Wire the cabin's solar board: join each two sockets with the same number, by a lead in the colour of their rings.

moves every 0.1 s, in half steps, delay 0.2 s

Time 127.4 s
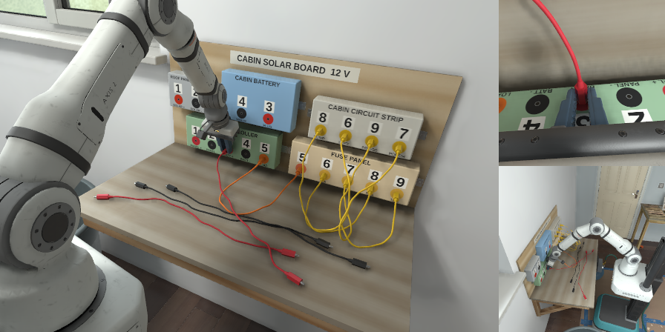C529 R485622501517592536410500543015e452510412

R505502512
R500502500
R498502496
hold
hold
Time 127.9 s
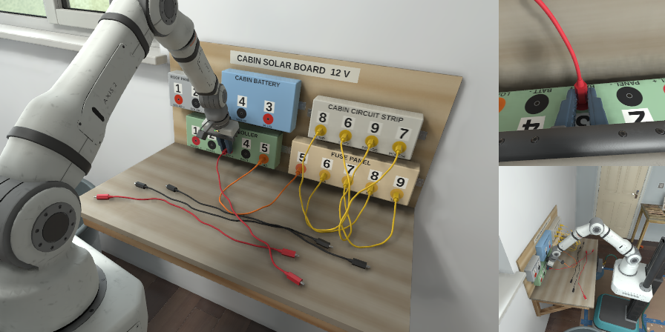C529 R485622501518591537410500543014e452509412

R498502496500500500510
R498502496500500500509
hold
R498500498
R500498500500502500500
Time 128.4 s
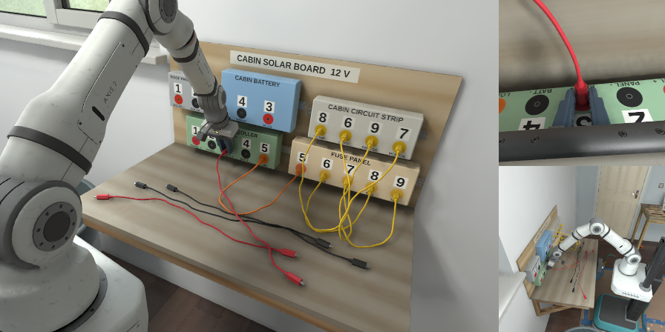C529 R485622501518590538410500543022e452509412

R500490498500514500500
R501478488500526500500
R510466461500534500500
R520458433500538500500
R528464408498540500500
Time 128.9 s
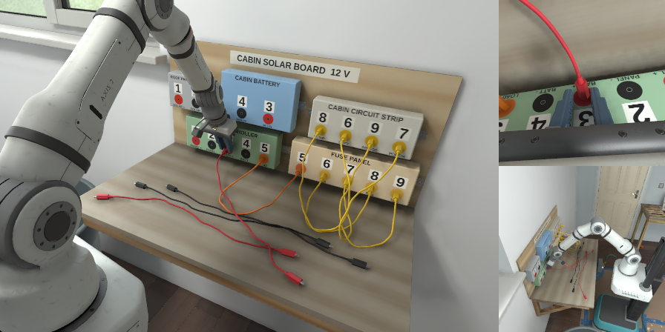C529 R485618499523590536416500555023e451507411

R533474396498540500500
R535486392500538500500
R535492390500538500500
R535498390498540500500
R535502390498540500500
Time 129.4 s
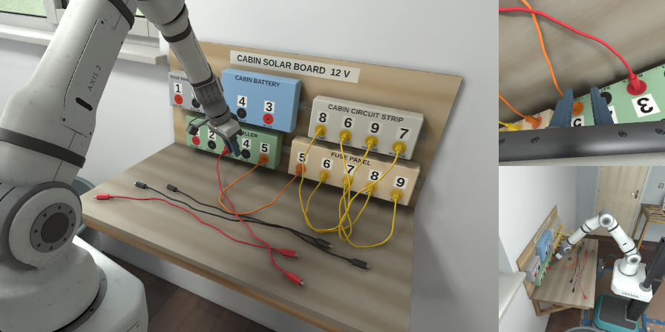C529 R494611473534590526441499580023e450494398

R535504390498538500500
R537504389498538500500
R537506389498540500500
R537506389500540500500
R539506391500538500500
